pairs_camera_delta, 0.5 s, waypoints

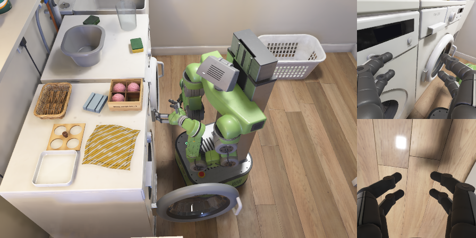R 53 -106 2231, -1 58 81, -98 16 -12, 50, tips 18 -33 146, 18 33 147, -18 33 147, -18 -33 146. L -77 -55 1505, -64 -42 65, 75 -53 40, 86, tips 18 51 146, 18 -51 147, -18 -51 147, -18 51 147. Base. Camera 1914, 0 -61 -79

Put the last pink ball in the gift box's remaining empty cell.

R: position x=+0 y=+0 z=+0 rotation rx=-0.1 ry=+0.0 rz=+0.0 grip=+1 thumb thumb_x=+0 thumb_y=+0 thumb_z=+0 index index_x=+0 index_y=+0 index_z=+0 middle middle_x=+0 middle_y=+0 middle_z=+0 ring ring_x=+0 ring_y=-1 ring_z=+1 | L: position x=-8 y=+96 z=+147 rotation rx=-4.3 ry=-1.1 rz=-8.1 grip=+1 thumb thumb_x=+0 thumb_y=+0 thumb_z=+0 index index_x=+0 index_y=+0 index_z=+0 middle middle_x=+0 middle_y=+0 middle_z=+0
